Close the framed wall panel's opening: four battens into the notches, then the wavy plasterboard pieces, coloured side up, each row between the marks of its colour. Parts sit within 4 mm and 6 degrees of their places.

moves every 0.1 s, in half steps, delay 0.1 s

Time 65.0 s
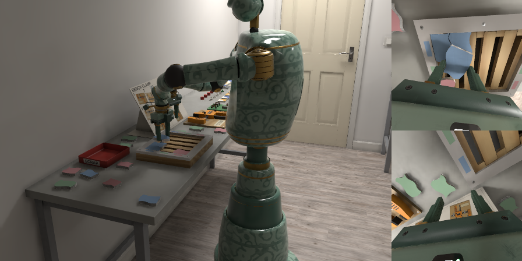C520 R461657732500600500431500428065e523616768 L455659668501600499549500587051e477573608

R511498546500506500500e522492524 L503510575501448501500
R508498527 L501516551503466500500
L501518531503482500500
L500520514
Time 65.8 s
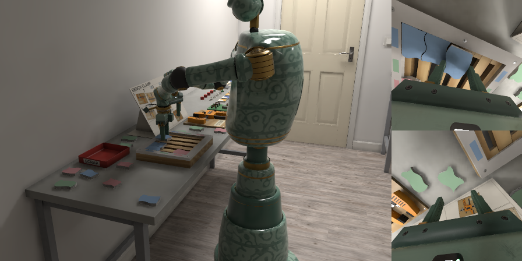C520 R462656739500600500429500430065e526615771 L455665681501600500523500597051e480579622

hold
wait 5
L501498499
hold
hold
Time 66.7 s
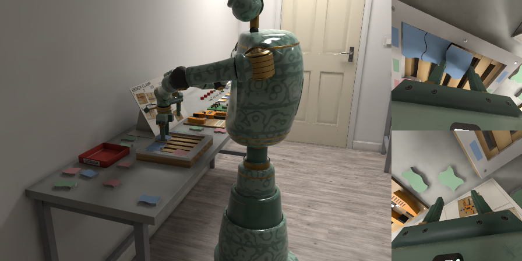C520 R462656739500600500429500430065e526615771 L455665680500600500523500597051e480579621

hold
L501500501500498500500
L503502503500496500500
L504504501500496500500
L501506499
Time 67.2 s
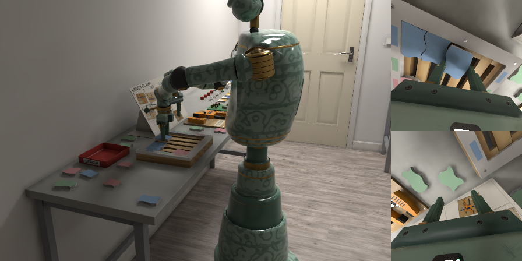C520 R462656739500600500429500430065e526615771 L455666681501600500521500598051e480579622

L500508500
L500508500
L499508499
L497506497
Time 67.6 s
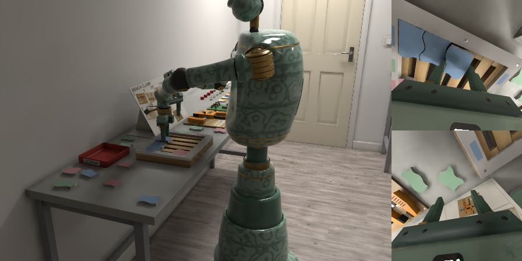C520 R462656739500600500429500430065e526615771 L455668681501600500520500598051e481581622

hold
L500500500
L500500500
hold
L500500500500500500514
hold
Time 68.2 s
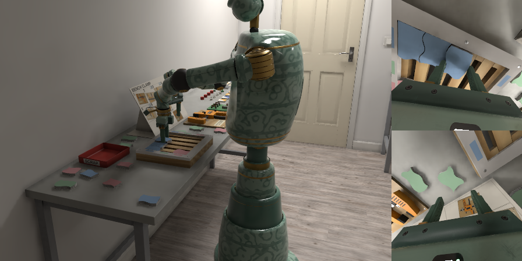C520 R462656739500600500429500430065e526615771 L455668680501600500520500598051e481581623

hold
hold
L501496499
L501482499
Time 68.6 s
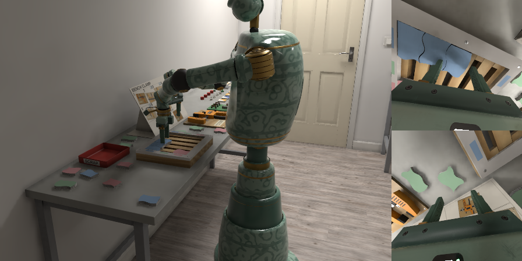C520 R462656739500600500429500430065e526615771 L455668680501600500521500598065e481581622

L500468494
L492458476
L486456454
L476464427
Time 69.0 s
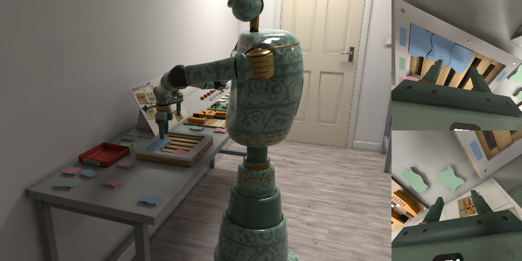C520 R462656739500600500429500430065e526615771 L453660676500600500520500598065e478575616

L471478406e485470417
L468490395
L466496393
L468498395
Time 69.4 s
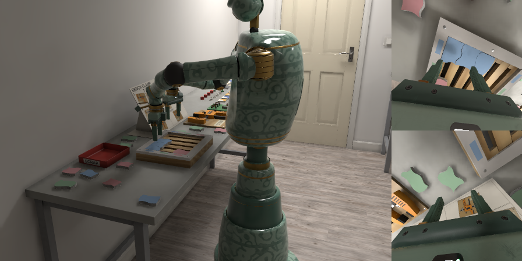C520 R462656739500600500429500430065e526615771 L447657655501600500520500598065e476571598

L469498396
L471500406
L472500416
L480500434
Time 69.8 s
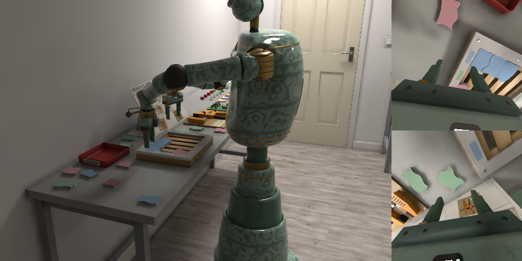C520 R462656739500600500429500430065e526615771 L441657634501600500520499598065e478571582

L488500455
L495500476
L498498493
hold
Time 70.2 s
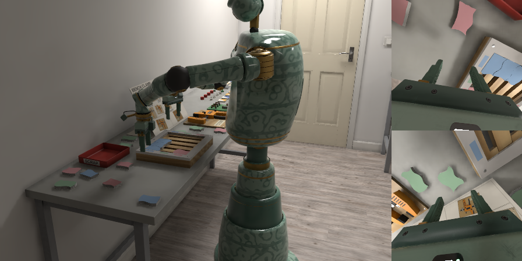C520 R462656739500600500429500430065e526615771 L439657628501600500520500598065e479571578

hold
B500501501
B503505509
B508513525
B513522542
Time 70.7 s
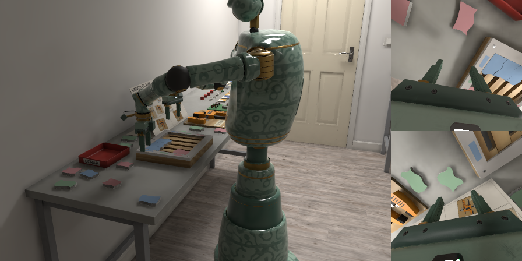C520 R461656736500600500430500428065e521615767 L439657625501600500519500598065e480571574

R496500493501500499500 B516530555
R498498493 B518534563
B519536568
B518534565
